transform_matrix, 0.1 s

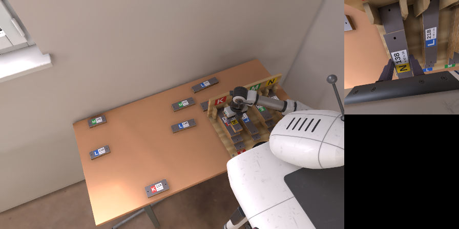R 572 -88 129, 0 0 -100, 0 -100 0, 41. Base. Camera 11 433 1322, 51 -17 -84, -38 -93 -5
matrix: 1.000 0.003 0.001 0.572 0.003 -1.000 -0.001 -0.088 0.001 0.001 -1.000 0.129; gripper: 0.041
base: 0.000 0.000 0.000

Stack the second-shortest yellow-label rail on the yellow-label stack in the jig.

matrix: 1.000 0.001 0.001 0.574 0.001 -1.000 -0.005 -0.142 0.001 0.005 -1.000 0.135; gripper: 0.032
